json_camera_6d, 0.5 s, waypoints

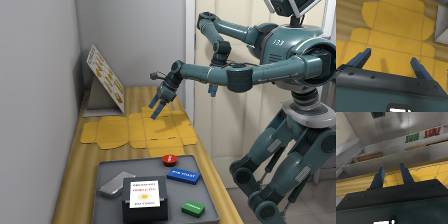R 202 -90 1586, -17 92 34, 14 37 -92, 42. L -64 -5 1442, -55 80 25, -12 -37 92, 110. Base. Camera 1425, -1 -93 -38
{"right": {"position": [0.202, -0.090, 1.586], "rotation": [0.976, 0.108, 0.188, 0.137, 0.367, -0.920], "gripper": 0.042}, "left": {"position": [-0.064, -0.005, 1.442], "rotation": [-0.827, -0.473, -0.304, -0.124, -0.374, 0.919], "gripper": 0.110}, "base": [0.000, 0.000, 0.000]}

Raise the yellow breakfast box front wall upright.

{"right": {"position": [0.211, -0.069, 1.597], "rotation": [0.972, 0.130, 0.195, 0.136, 0.367, -0.920], "gripper": 0.000}, "left": {"position": [-0.064, -0.005, 1.442], "rotation": [-0.827, -0.473, -0.304, -0.124, -0.374, 0.919], "gripper": 0.110}, "base": [0.000, 0.000, 0.000]}
